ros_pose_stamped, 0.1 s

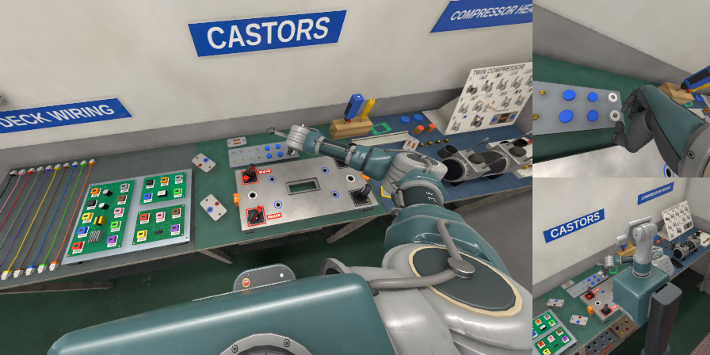R 612 -220 75, 5 8 -100, 87 -49 1, 10, tips 17 29 106, 18 64 108, 6 43 74, -10 40 66, -21 39 59. Base. Head -10 60. Camera 119 -24 718, 49 -8 -87, -17 -98 -1
pose: {position: {x: 0.6115, y: -0.2203, z: 0.0755}, orientation: {x: -0.861, y: -0.506, z: -0.040, w: 0.020}}
gripper: {position: 0.0097}
thumb: {thumb_x: 0.0173, thumb_y: 0.0292, thumb_z: 0.1063}
index: {index_x: 0.0178, index_y: 0.0644, index_z: 0.1079}
middle: {middle_x: 0.0062, middle_y: 0.0433, middle_z: 0.0740}
ring: {ring_x: -0.0096, ring_y: 0.0400, ring_z: 0.0662}
little: {little_x: -0.0214, little_y: 0.0395, little_z: 0.0594}
base: {forward: 0.0000, left: 0.0000, turn_left: 0.000}
head: {pan: -0.176, tilt: 1.046}

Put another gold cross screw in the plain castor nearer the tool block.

pose: {position: {x: 0.6118, y: -0.2143, z: 0.0769}, orientation: {x: -0.861, y: -0.507, z: -0.039, w: 0.018}}
gripper: {position: 0.0095}
thumb: {thumb_x: 0.0173, thumb_y: 0.0291, thumb_z: 0.1063}
index: {index_x: 0.0170, index_y: 0.0642, index_z: 0.1078}
middle: {middle_x: 0.0062, middle_y: 0.0434, middle_z: 0.0734}
ring: {ring_x: -0.0096, ring_y: 0.0401, ring_z: 0.0655}
little: {little_x: -0.0212, little_y: 0.0395, little_z: 0.0594}
base: {forward: 0.0000, left: 0.0395, turn_left: 0.006}
head: {pan: -0.173, tilt: 1.045}
